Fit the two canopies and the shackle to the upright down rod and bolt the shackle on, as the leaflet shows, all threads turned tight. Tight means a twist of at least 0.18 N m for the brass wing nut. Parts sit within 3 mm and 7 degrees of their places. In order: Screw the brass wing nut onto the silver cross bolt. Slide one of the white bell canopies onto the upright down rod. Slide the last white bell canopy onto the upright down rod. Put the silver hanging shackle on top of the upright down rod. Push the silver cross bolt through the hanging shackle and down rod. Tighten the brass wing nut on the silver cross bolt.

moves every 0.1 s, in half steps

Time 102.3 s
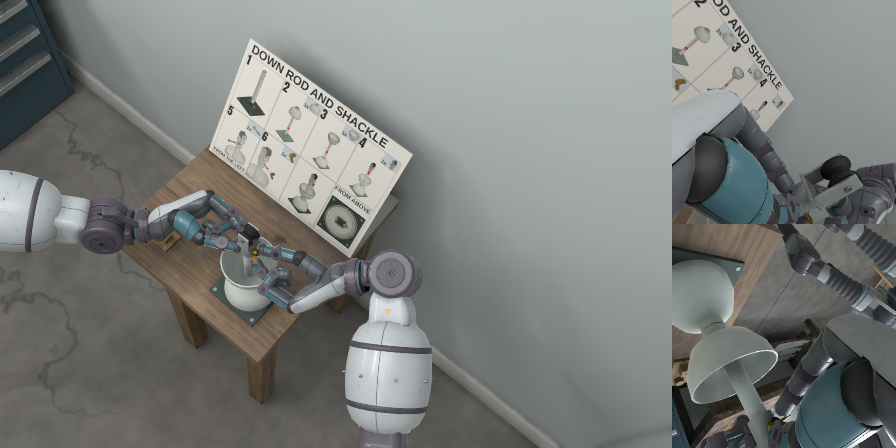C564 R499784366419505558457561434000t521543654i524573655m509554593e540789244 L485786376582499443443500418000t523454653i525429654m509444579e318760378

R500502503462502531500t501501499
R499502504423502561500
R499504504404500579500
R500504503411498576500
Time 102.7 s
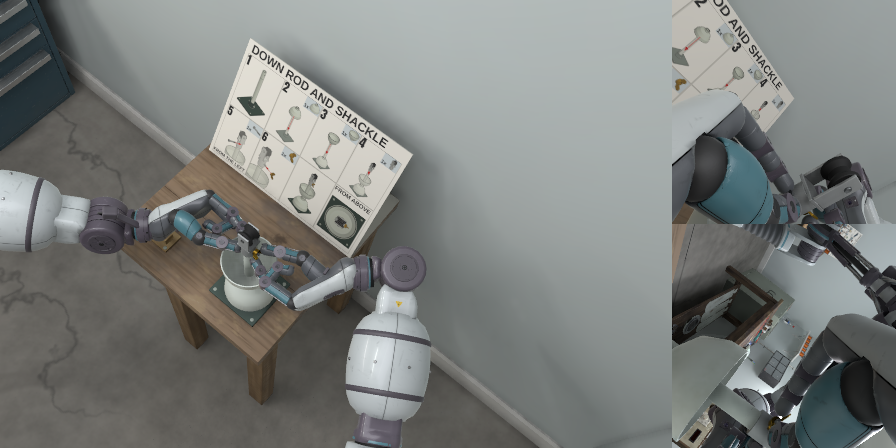C564 R499784366418501558442502418000t521543653i524573655m509554593e536791250 L486786376582499443443500418000t523454653i525429654m509444579e318760378

R500504500442498551500
R500502500476498522500
Rt503502500i500498499
R500502500499500502500
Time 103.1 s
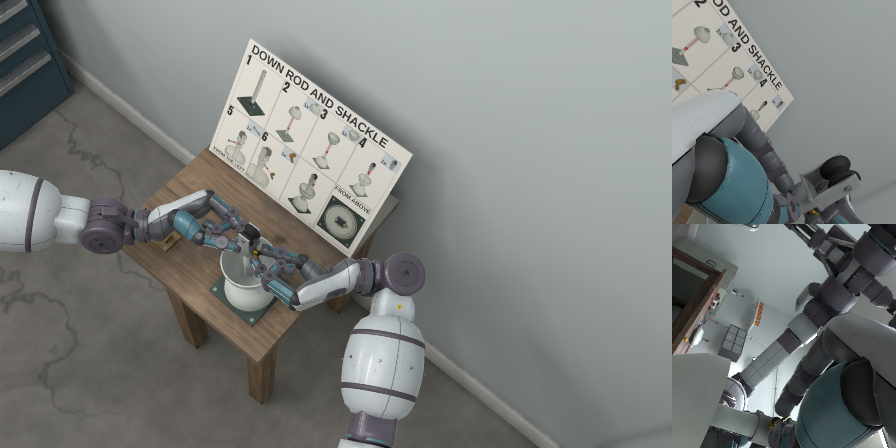C564 R499785366418499557445479419000t520543653i524573655m509554593e533794252 L485786376582499443443500418000t523454653i525429654m509444579e318760378

R500500500
Rt503502500 Lt501484494
R500500500480500517500
R499502502445500545500
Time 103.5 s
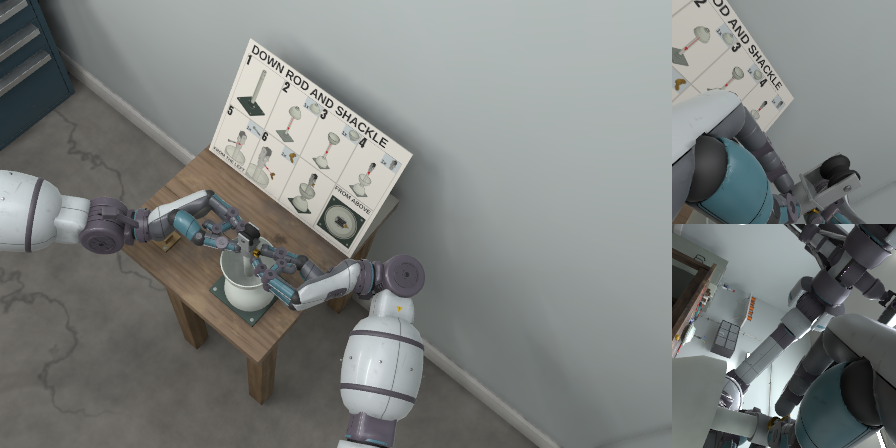C564 R499784366418498557446468422000t521543653i524573655m509554593e533795252 L485786376582499443443500418000t523454653i525429654m509444579e318760378

R497504500417500569500t503502500
R497504500405500577500t503503500
R498504499424500564500
R500502500459502536500
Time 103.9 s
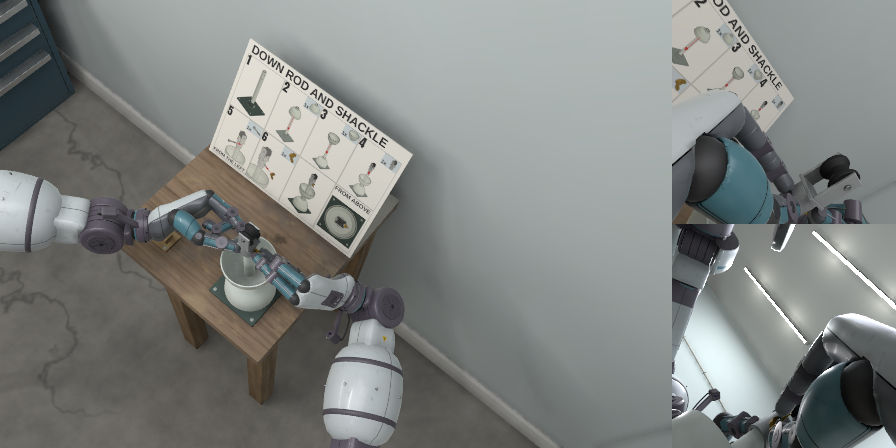C564 R499785366420494559474414457001t519543654i524573655m509554593e527804243 L485786376582499443443500418000t523454653i525429654m509444579e318760378

R500500500489502514500t505503500
Rt506503500i500497500
hold
R499500502495500506500t507504499i500496499
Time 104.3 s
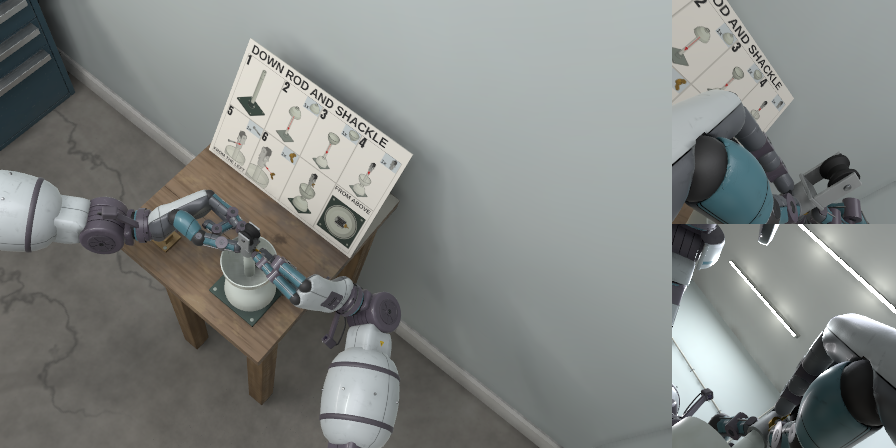C564 R499785366420493560476412458001t520543654i524573656m509554593e527806241 L485786376582499443443500418000t523454653i525429654m509444579e318760378

R499502502464500530500
R497502500431500555500
R497504497414500569500t506504499
R498502499417502569500
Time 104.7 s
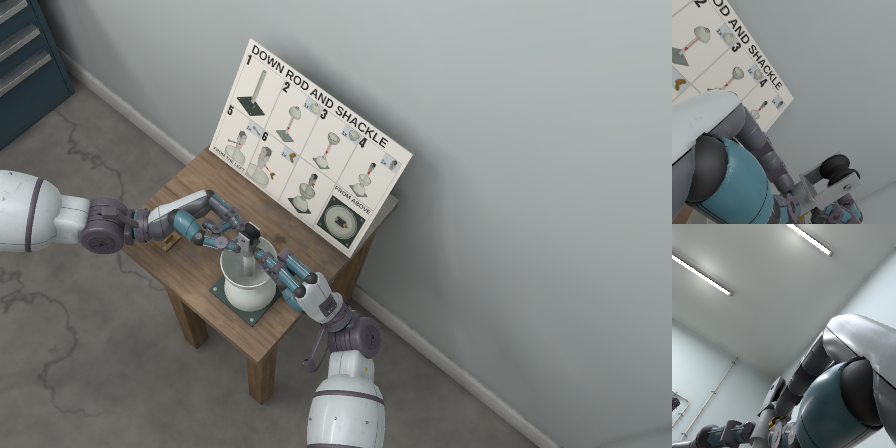C564 R499785366422493563510401501001t519543653i524573655m509554593e525810229 L485786376582499443443500418000t523454653i525429654m509444579e318760378

R498504499445502548500
R498502499474502522500t508505499
R499502502t509505499
Rt510505499i499495498
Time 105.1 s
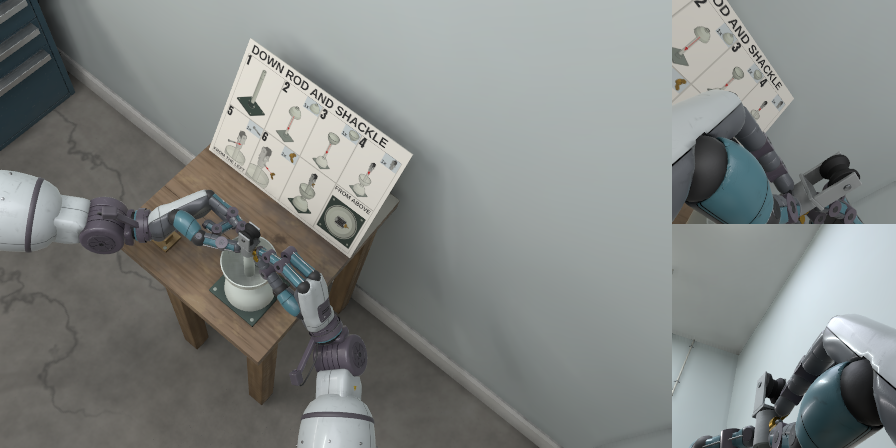C564 R499785366424493564525405519001t519543653i524573655m509554593e525812219 L485786376582499443443500418000t523454653i525429654m509444579e318760378

hold
R499502502484500513500t511505499
R499502502457500537500t511506499
R498502499433500556500
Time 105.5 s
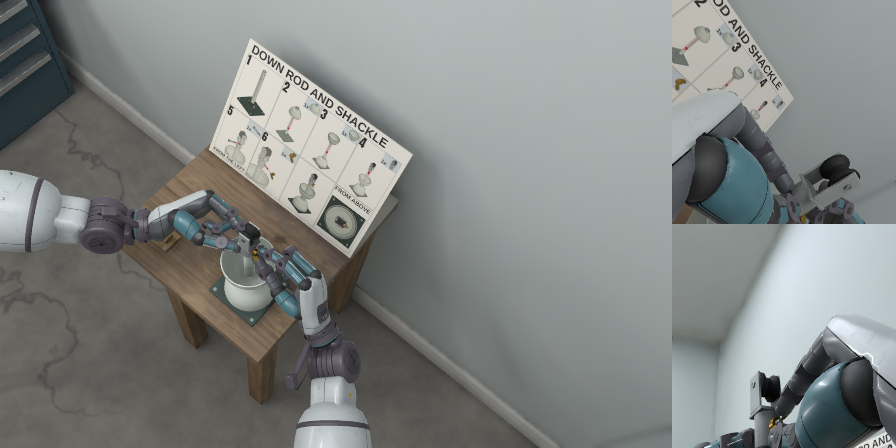C564 R499785366425493565538414535001t519543653i524573655m509554593e525812215 L485786376582499443443500418000t523454653i525429654m509444579e318760378

R498502499423502561500t512507499i500495499
R498502499438502550500
R498502499464502527500i500494499
Rt513508498
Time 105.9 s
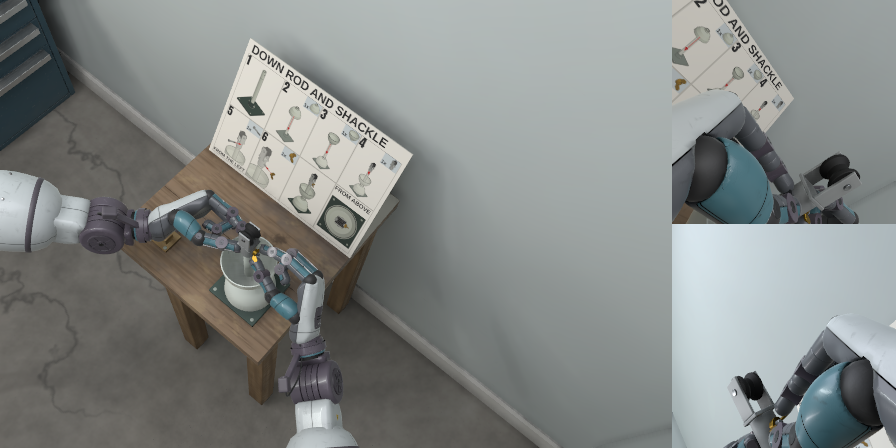C564 R499785366427495568558444559001t518542653i524574655m509554593e528809203 L485786376582499443443500418000t523454653i525429654m509444579e318760378

R499502502t514507498 Lt500484495
Rt515508498
R499502502503500497500
R506502499532500474500t515508498i499493498
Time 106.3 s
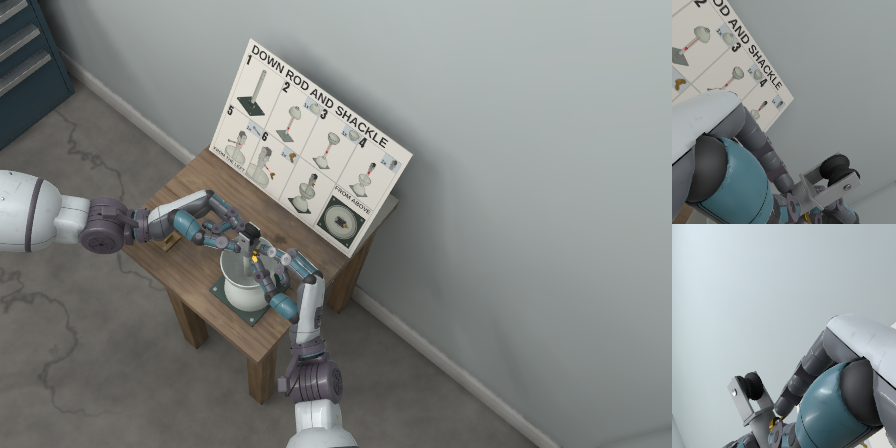C564 R499785366427496568556440557001t519543653i524573656m509554593e528809203 L485786376582499443443500418000t523454653i525429654m509444579e318760378

R510502498563500449500t516509498e477522559
R512502495585500432500i500493497e477522587
R515500489593500426500
R516498487594498425500t507508498
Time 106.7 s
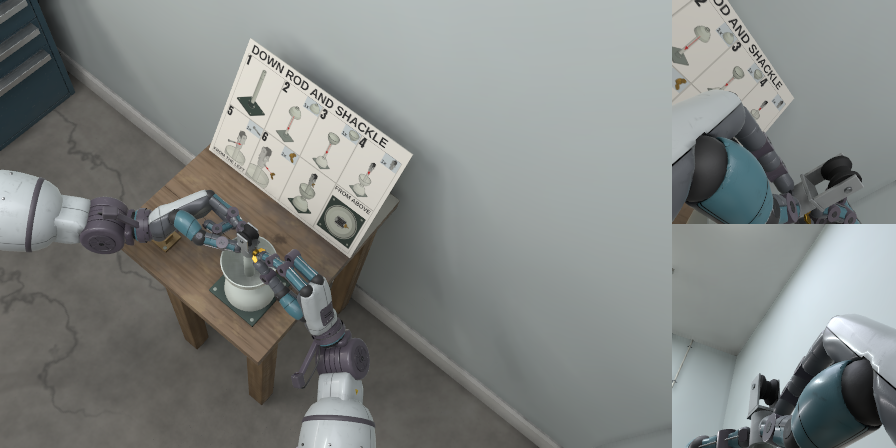C564 R501786365425492566518402509000t533548652i525567653m509554593e524813218 L486786376582499443443500418000t522454653i525429654m509444579e318760378

R513496490594496425500t503505498i499500500
R508496496594496422500t495497501i499504502
R504496501594498422500t492494502i499505502
R503496503594498422500t489494501
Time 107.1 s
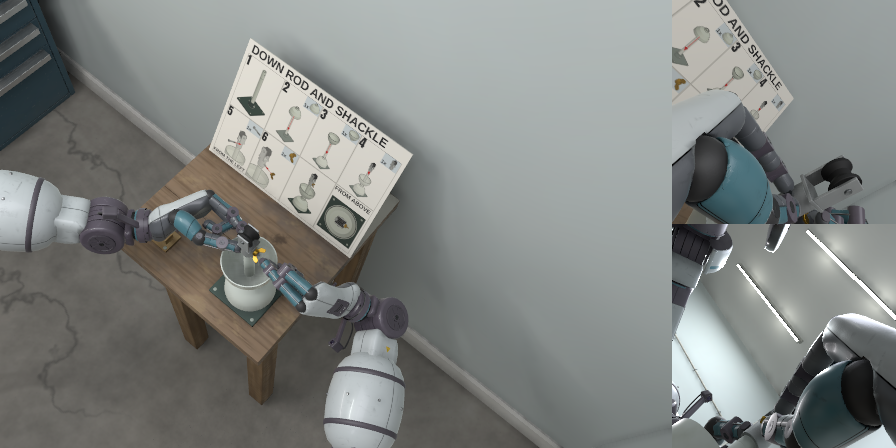C564 R503785364421493561467421448000t528546653i524572655m509554593e526806239 L486786376582499443443500418000t522454653i525429654m509444579e318760378

R502496501592496420500
R500494500592496420500
R500494500592498420500
R500496500592498420500
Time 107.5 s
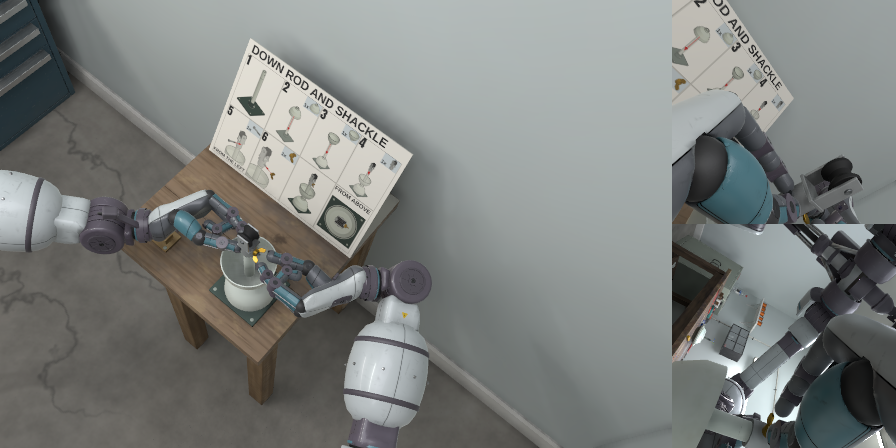C564 R502785364418498558443493419000t522544653i524572655m509554593e533796250 L486786376582499443443500418000t522454653i525429654m509444579e318760378

R501496498592500420500
R501496496591500422500
R499498494591500422500
R498498496591500422500
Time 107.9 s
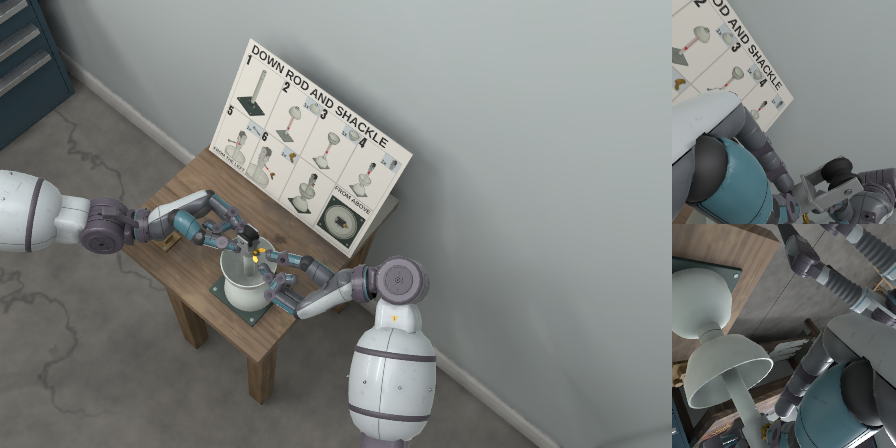C564 R502785363419505558461569440000t522544653i524572655m509554593e539791243 L486786376582499443443500418000t522454653i525429654m509444579e318760378

R497498497587502427500
R488498508559502450500
R479498516524502481500
R480500517483502514500
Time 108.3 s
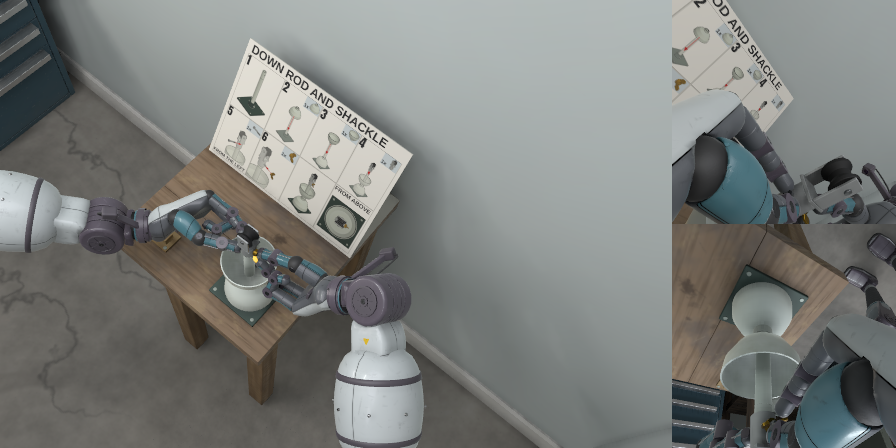C564 R500784365421507560484594468000t522544653i524572655m509554593e541792234 L485786376582499443443500418000t522454653i525429654m509444579e318760378

R491502511455502535500
R500500503439500548500
R502500501439500548500
R502500501459500534500t501500501
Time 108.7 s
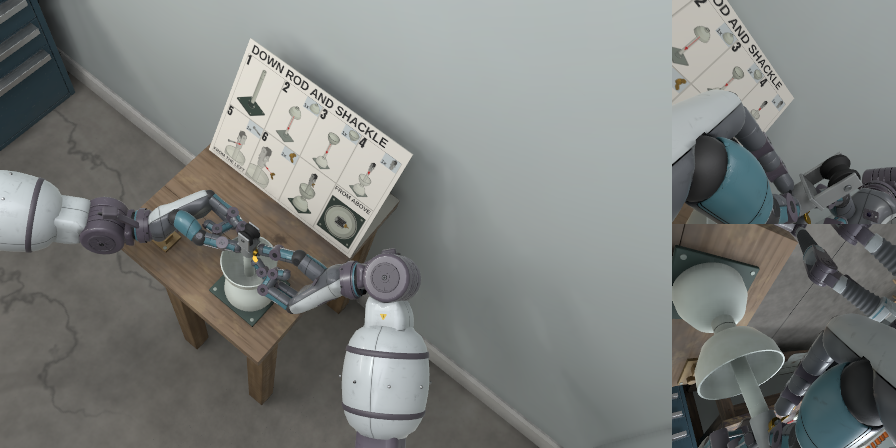C564 R499784366419506559458565437001t519542653i524573655m509554593e540791243 L486786376582499443443500418000t522454653i525429654m509444579e318760378

R500500500482498516500t502501501
Rt504502500
Rt505502500i500498499
hold
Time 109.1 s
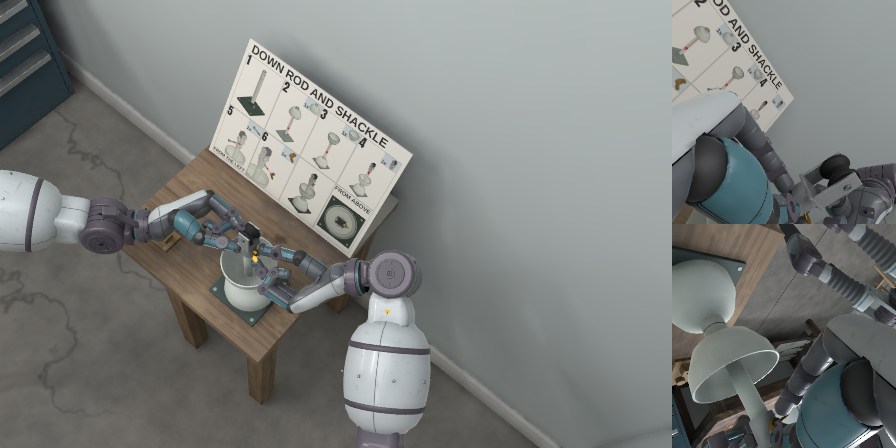C564 R499784366419505558457562434001t518542653i524573655m509554593e539791245 L485786376582499443443500418000t522454653i525429654m509444579e318760378

R499498502485500511500t506503500
R499500502459500534500
R500500503435500553500t507503499
R499500502425500562500t510503499i499497499
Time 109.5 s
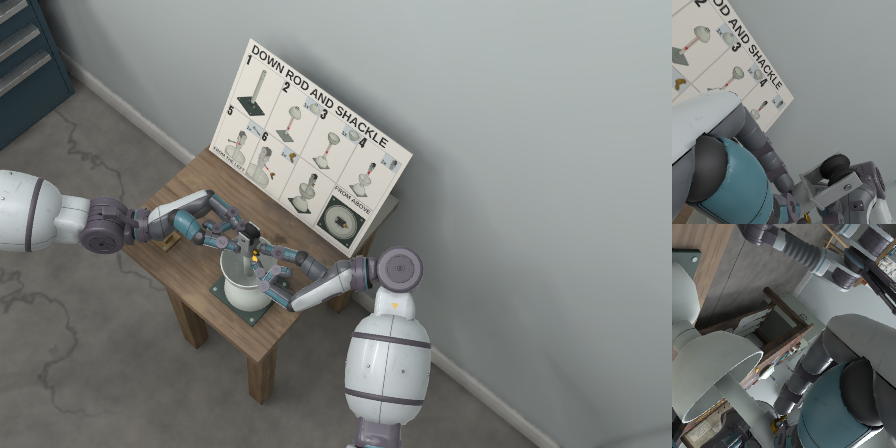C564 R499785366418503558445527421002t513542653i525574655m509554593e537792249 L485786376582499443443500418000t523454653i525429654m509444579e318760378

R499498502437498551500t514504500
R499496502464498530500t516504500i498496499
R500496503487500513500t518505500
Rt519505500
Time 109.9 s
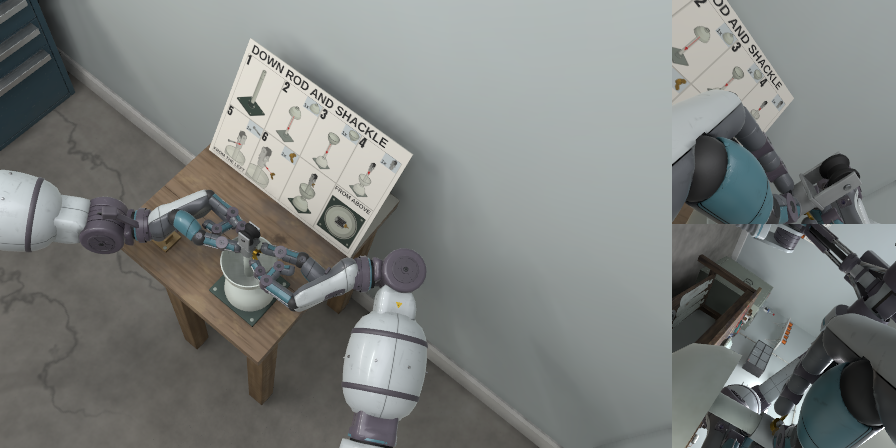C564 R499785366418500557443499418002t515542653i525574655m509554593e534794252 L485786376582499443443500418000t523454653i525429654m509444579e318760378

Rt519506500i498496499
R500498503496500505500t519506499
R500500503472500524500t520507499
R499500502445500545500t520507498i498495498
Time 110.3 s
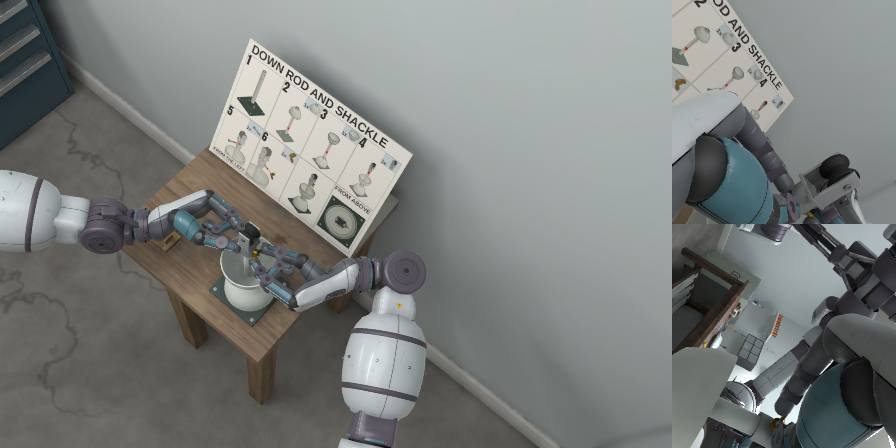C564 R499785366418499557444485419002t516542653i524574655m509554593e533794252 L485786376582499443443500418000t523454653i525429654m509444579e318760378

R500500503450500542500t521508498
R500500503t521508498
Rt522509498
Rt523509497
Rt524510497i499494498
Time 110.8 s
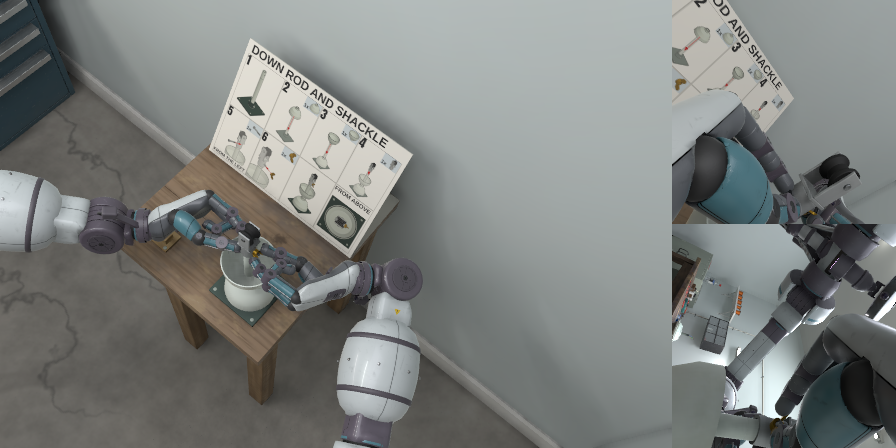C564 R499785366418497557447466422002t517541653i524573655m509554593e531797252 L485786376582499443443500418000t523454653i525429654m509444579e318760378

R500498503500500500500t524508497i498496499 Lt499491497i501509497
R502498501507500495500t525508497i498497499 Lt500499500i500501500
R502498501516502487500t525508497 Lt500501500i500499500
R503500500525502479500t525509497
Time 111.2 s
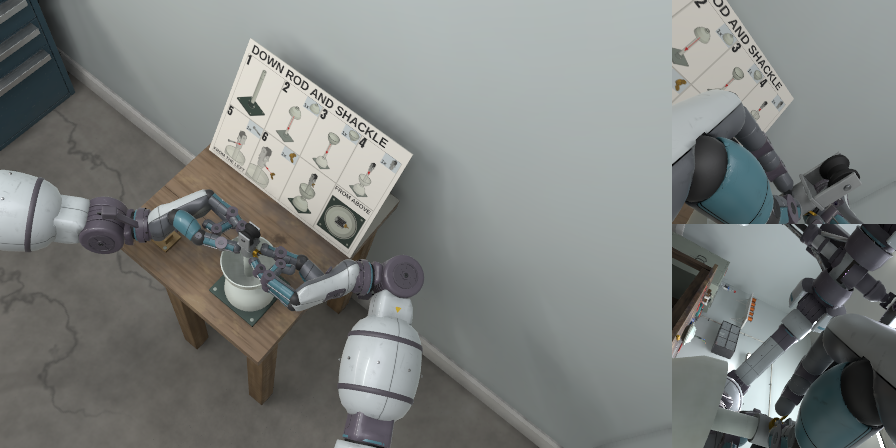C564 R499784366418498557445478420002t520541653i524574655m509554593e532796252 L485786376582499443443500418000t522456653i524427655m509444579e318760378

R504500498532500474500t524509497 Lt500501500i500499500
R509500495534500471500t523509496e511488496
R516502490531500472500i498498498 L502502501t500505500i500496500
R524504481525500476500t518509496 L500500503t499510500i499492500m500502504
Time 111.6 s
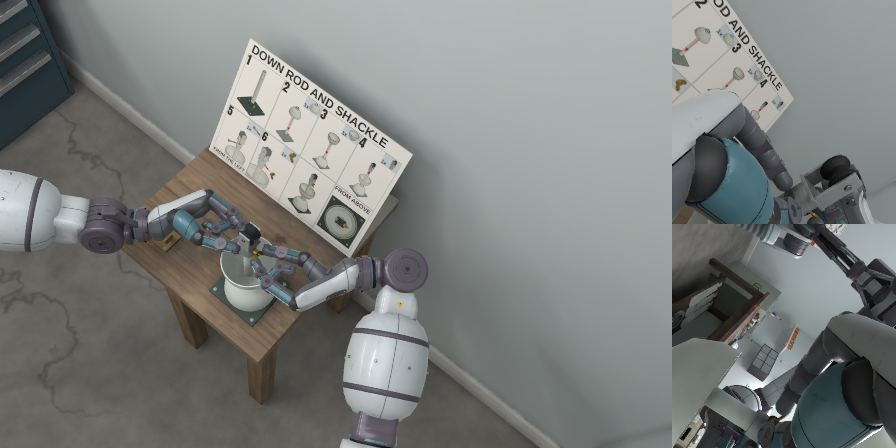C564 R501784365418500557443509418002t536542653i524574654m509554593e534794252 L485786376582499443443500418004t522459653i524424655m509444579e318760378

R536506470516500484500 L495500506i499493500m500503506
R545502462508500494500t489500501i500498500 L483498514t499504500i499497500m500501509
R554500457t481499501i500496499m500500497e539474457 L464500527m500500507
R558500452t482493503i499503501m499500500e542468452 L443500547m500500504
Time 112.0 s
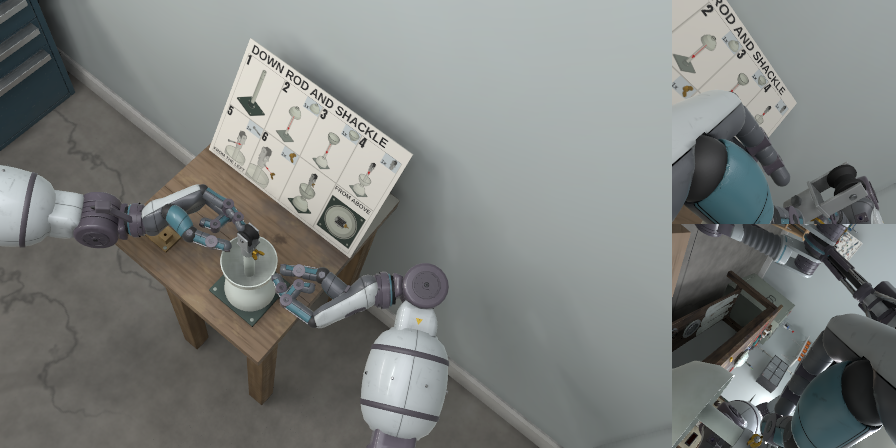C564 R510785357418501557444515419000t528548651i525570653m509554591e539791244 L481786380583499444444500417011t521465653i523419655m509447589e316757378

R560500453t491501500i500497499m500500499 L427500559m500500503
R555500455t496495502i499504502m500500502 L418498567m500500503
R548500461e528472466 L423500561
R536500470t499496501e530468470 L442498548m500499502
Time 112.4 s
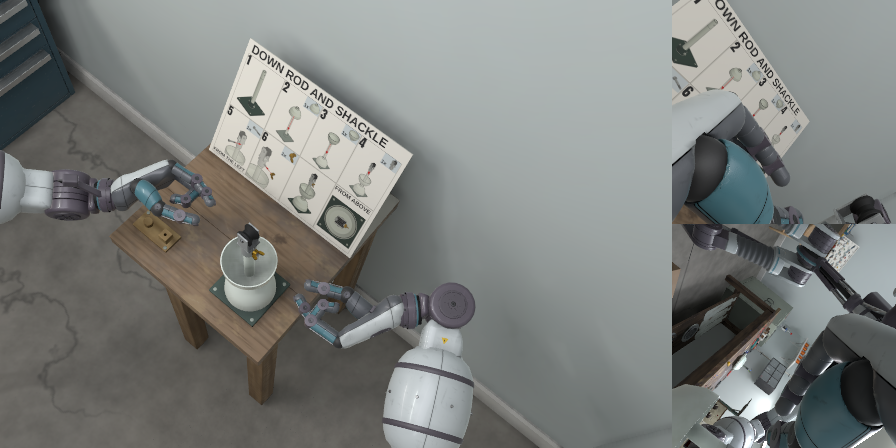C564 R520785349418501557444515419000t522543653i524573655m509554593e545786236 L467786391583499444444500417011t521465653i523419655m509447592e307746377

R524500481i500501500e521476481 L466498529
R512502492e506494492
Re500498500
hold
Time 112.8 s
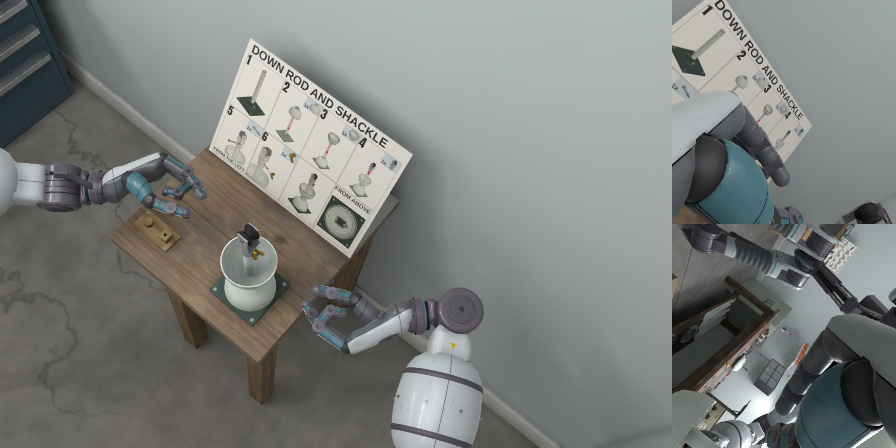C564 R523784347418501557444515419002t521542653i524574655m509554593e548783234 L462786395582499443443500418011t521465653i523419655m509446593e304743376

L500500500
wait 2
R500500500
L501500498
hold
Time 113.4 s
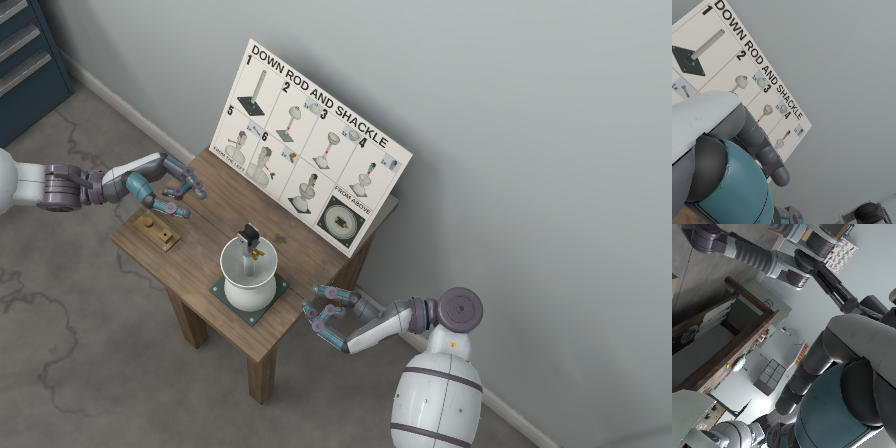C564 R523785347418501557444515419002t521542653i524574655m509554593e548783234 L462786395582499443443500418011t521465653i523419655m509446593e305743376

hold
hold
hold
hold
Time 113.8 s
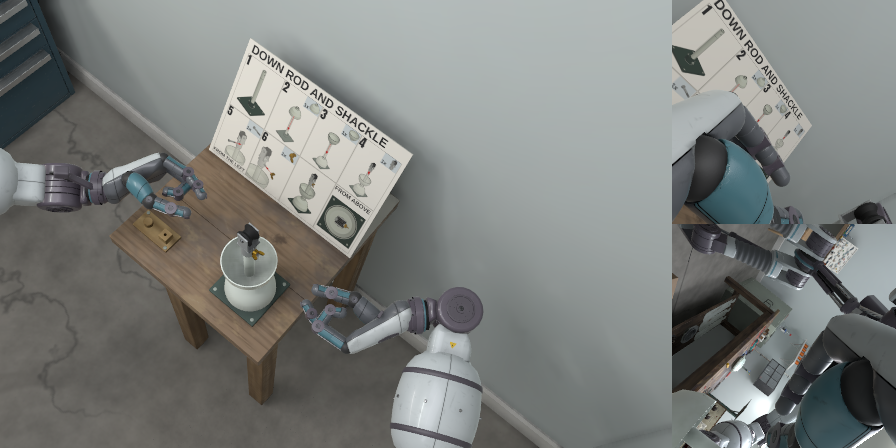C564 R523785347418501557444515419002t521542653i524574655m509554593e548783234 L463786394582499443443500418011t521465653i523419655m509446593e305743376

hold
hold
hold
hold
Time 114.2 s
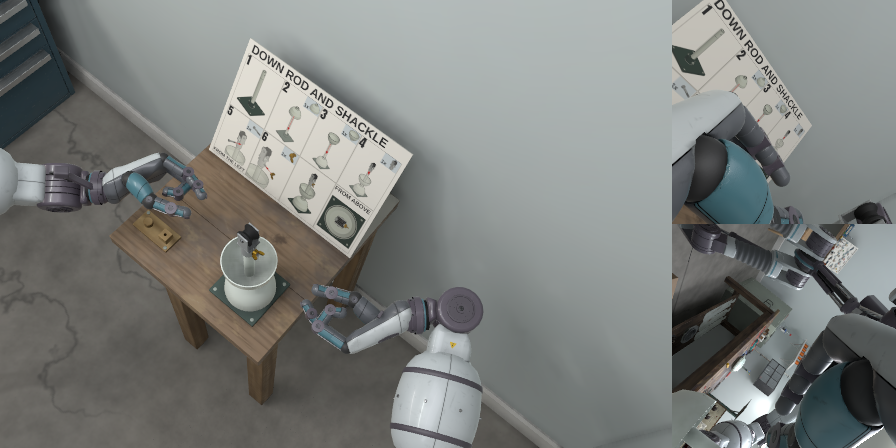C564 R523785347418501557444515419002t521542653i524574655m509554593e548783234 L463786395582499443443500418011t521465653i523419655m509446593e305743376

done
